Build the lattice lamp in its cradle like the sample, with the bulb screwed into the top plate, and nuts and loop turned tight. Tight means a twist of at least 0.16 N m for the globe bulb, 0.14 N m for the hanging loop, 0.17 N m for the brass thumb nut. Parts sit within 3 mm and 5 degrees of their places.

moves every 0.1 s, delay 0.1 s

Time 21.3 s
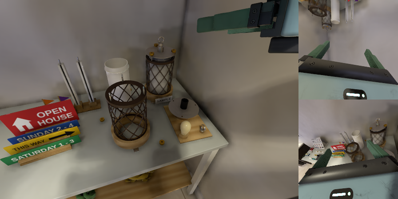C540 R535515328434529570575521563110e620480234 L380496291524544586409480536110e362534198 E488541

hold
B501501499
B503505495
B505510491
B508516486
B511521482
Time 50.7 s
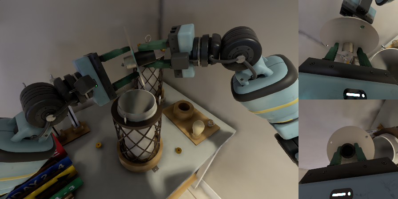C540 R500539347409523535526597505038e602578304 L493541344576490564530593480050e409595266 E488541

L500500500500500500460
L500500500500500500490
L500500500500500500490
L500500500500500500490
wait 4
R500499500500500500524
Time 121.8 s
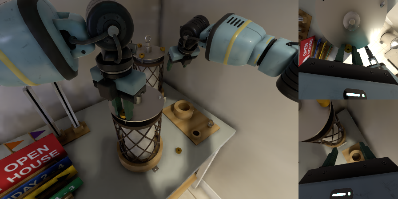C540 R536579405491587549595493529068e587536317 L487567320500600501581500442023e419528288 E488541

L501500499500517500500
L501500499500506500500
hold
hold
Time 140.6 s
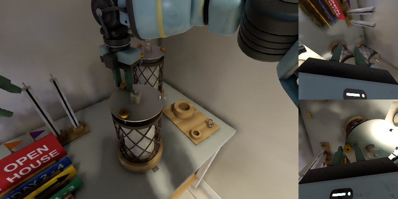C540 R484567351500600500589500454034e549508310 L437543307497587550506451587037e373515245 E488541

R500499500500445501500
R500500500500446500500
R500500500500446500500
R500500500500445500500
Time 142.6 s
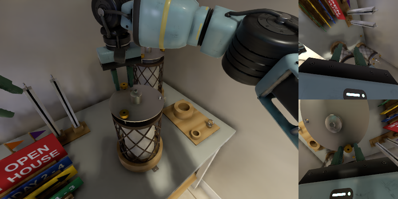C540 R484567351500600500418500443034e551523316 L437544308497587550506451587037e373516245 E488541

R500500500500506500500
R500500500500538500500e500495499
R500500500500552500500
R500500500500555500500
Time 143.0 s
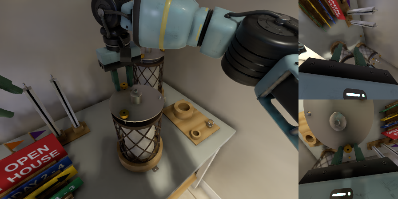C540 R484567351500600500411500454034e551522315 L437544307497587550506451587037e373516245 E488541

R500500500500555500500
R500499500500555500500
R500499500500555499500e500492497
R501500500500555499500
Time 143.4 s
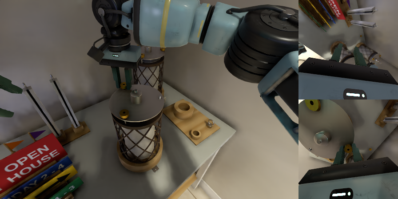C540 R484567351500600499406500535024e552520315 L437544307497587550506451587037e373516245 E488541

R501500500500555499500
R501500499500554499500
R501500499500554499500
R501500499500555499500
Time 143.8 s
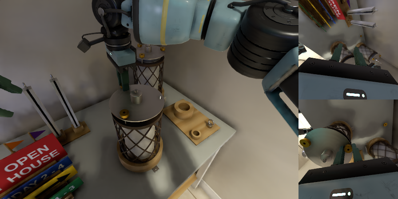C540 R484567351499600500462500593024e552517314 L437544307497587550506451587037e373516245 E488541

R501500499500555499500e499491496
R501500499500554499500
R501500498500555499500
R501500498500555499500
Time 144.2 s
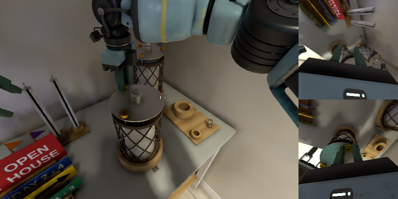C540 R484567351499600500552500585024e551514312 L437544307497587550506451587037e373516245 E488541

R501500498500555499500
R501500498500555499500
R500500498499555499500e496492495
R500500498499555499500
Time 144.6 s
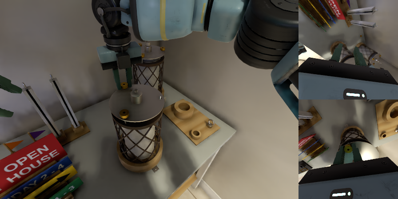C540 R484567351500600501598500518024e550511311 L437544307497587550506451587037e373516245 E488541

R501500498500554499500
R501500498500554499500
R500500498500555499500
R500500498500555499500e495491494
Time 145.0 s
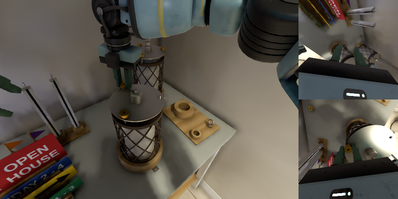C540 R484566351500600501586501449024e549508310 L437543307497587550506451587037e373515245 E488541

R500500498499554499500
R500501498499553499500
R500501498500543500500
R500500499500531500500
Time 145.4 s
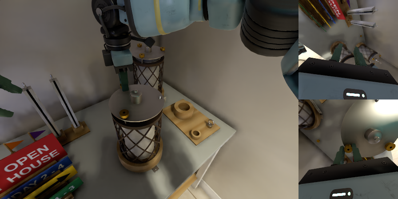C540 R484567351500600500513500401024e547504307 L437544307497587550506451587037e373516245 E488541

R500500499499517499500
hold
hold
R500500499500477500510e501501501
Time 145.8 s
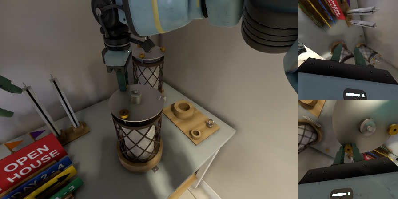C540 R484567351501600500491500400024e546504307 L437544307497587550506451587037e373516245 E488541

R500500499500454501500
R500500499499445501500
R500500500499445500500
R500500501500446500500
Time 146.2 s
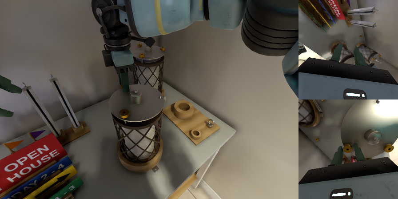C540 R484567351500600500545500411034e548506308 L437544307497587550506451587037e373516245 E488541

R500500501500445500500
R500500500500445501500e502504503
R500500500500445501500
R500499500500445501500
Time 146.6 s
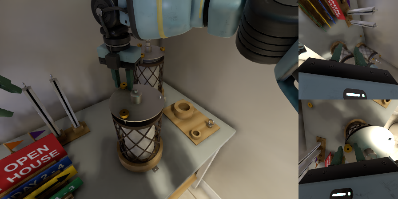C540 R484567351500600500596500473034e549509310 L437543307497587550506451587037e373516245 E488541

R500500500500445500500
R500500500500446500500
R500500500500446501500
R500500500500445501500
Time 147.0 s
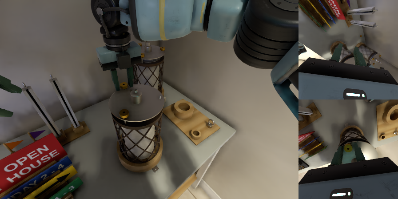C540 R484566351500600500585500553034e550512312 L437543307497587550506451587037e373515245 E488541

R500500500500445500500
R499500500500446500500
R500500500500446500500e501503501
R500500500500445500500
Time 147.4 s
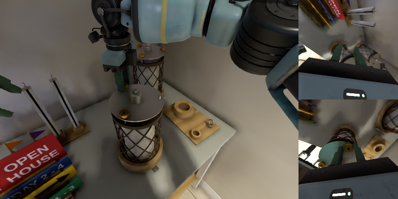C540 R484566351500600500518500598034e551516313 L437543307497587550506451587037e373515245 E488541

R500500500500445500500
R500501500499445500500
R500499500499445500500
R500500500500445501500
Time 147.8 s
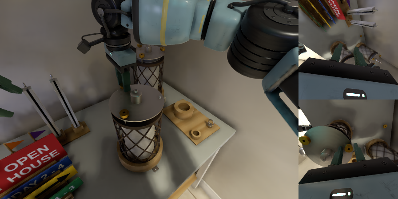C540 R484567351500600500440500580034e551518314 L437544307497587550506451587037e373516245 E488541

R500500500500445501500
R500500500500445500500e500501500
R500500500500446500500
R500499500500445500500
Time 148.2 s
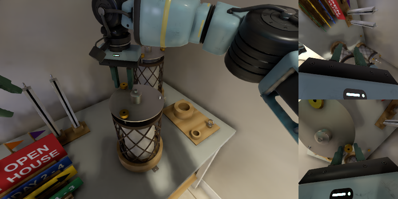C540 R484566351500600500400500499034e552520315 L437544307497587550506451587037e373516245 E488541

R500500500500447500500
R500500500500457500500
R500500500500473500480
R500500500500506500500
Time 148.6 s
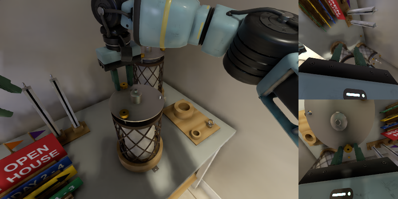C540 R484566351500600500425500434034e552522315 L437543307497587550506451587037e373515245 E488541

R500500500500538500500
R500500500500552500500
R500501500500555500500e501493498
R500501500500555500500
